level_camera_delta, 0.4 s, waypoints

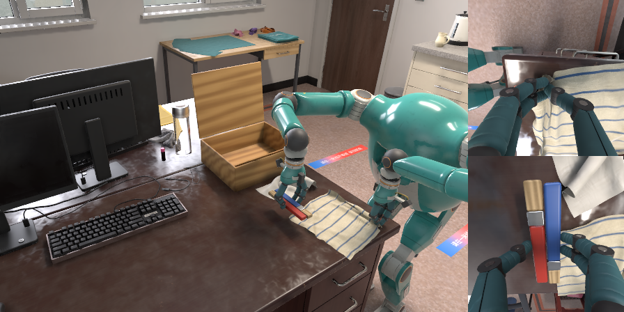R 193 735 947, 0 100 0, 83 0 56, 42, tips 0 -30 145, 12 29 146, -12 29 146. L 489 788 918, -1 100 0, -83 -1 -56, 0, tips 0 5 145, 12 -4 146, -12 -3 146. Base. Camera 810, 0 51 86, 100 -1 0

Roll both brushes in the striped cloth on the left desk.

R551501486500500500485t500513497i500491498m500489498 L500500500t500472482i500522488m500521488
